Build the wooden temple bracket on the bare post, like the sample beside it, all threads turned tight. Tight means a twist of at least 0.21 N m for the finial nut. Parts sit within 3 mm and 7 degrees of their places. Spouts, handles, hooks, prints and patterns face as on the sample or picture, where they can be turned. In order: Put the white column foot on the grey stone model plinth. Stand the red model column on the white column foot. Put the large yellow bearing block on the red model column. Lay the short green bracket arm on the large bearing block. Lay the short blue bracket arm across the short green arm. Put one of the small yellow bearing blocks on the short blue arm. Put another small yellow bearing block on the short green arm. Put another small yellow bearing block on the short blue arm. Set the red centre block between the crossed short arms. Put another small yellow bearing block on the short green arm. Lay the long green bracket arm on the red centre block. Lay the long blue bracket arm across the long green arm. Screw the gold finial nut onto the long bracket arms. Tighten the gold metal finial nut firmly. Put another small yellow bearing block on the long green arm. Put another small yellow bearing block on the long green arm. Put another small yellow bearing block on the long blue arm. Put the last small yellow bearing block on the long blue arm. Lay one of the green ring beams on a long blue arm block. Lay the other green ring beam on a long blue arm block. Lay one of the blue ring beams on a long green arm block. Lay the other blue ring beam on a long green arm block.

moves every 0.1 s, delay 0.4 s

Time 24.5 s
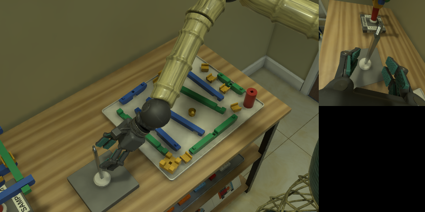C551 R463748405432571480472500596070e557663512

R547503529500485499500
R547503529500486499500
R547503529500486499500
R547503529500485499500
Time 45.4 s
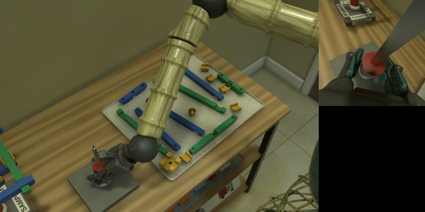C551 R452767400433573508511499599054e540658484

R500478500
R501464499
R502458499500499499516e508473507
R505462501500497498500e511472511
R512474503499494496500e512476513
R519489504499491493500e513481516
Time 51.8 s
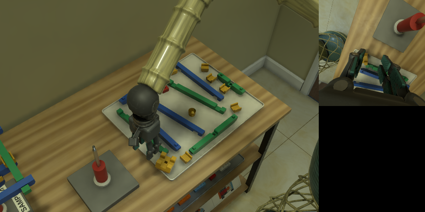C551 R492746410501600500424501565046e554627494

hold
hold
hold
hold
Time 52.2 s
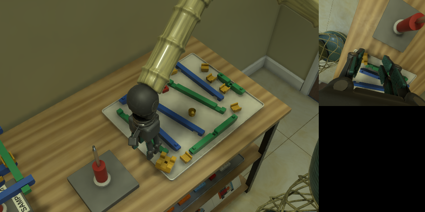C551 R492746410501600500424501565060e554627494

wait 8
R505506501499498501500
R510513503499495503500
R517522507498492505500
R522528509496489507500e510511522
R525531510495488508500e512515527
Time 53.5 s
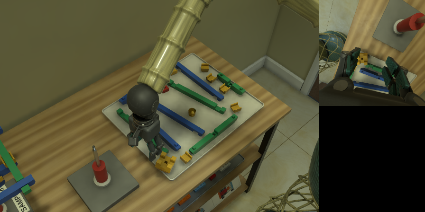C551 R492746410500600500423500564070e554627494

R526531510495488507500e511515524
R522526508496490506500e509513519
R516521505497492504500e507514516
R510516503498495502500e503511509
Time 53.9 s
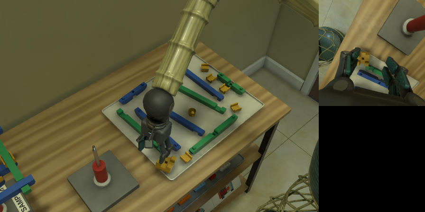C551 R500756413492600495416496554070e556630500

R505513502499498501500
R501507501
R500504500
R500501500500500500500
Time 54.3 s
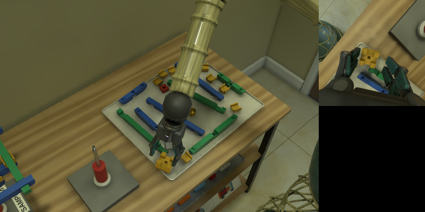C551 R508767417486598488409492542070e560636509

hold
R500500500
hold
R500500499
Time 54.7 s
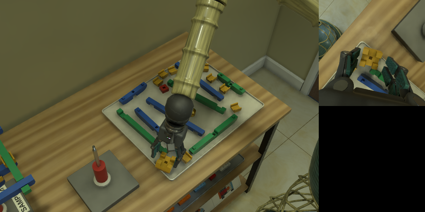C551 R509770417485598487409492541070e560638509

hold
hold
R500505499
R500510498499500500500
R500512499
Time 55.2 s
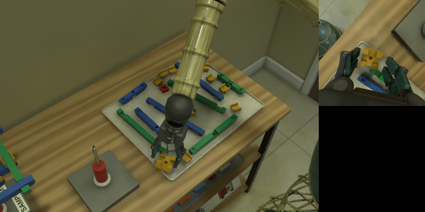C551 R509770417485598487409492541070e560638509

R500511500
R500509500
R500507499
hold
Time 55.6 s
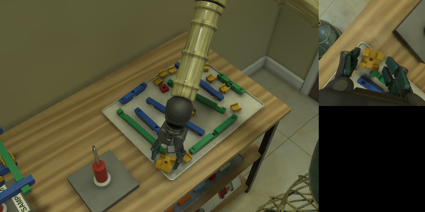C551 R509773416485598486409492541070e559640509

hold
R500500500500500500476
hold
hold
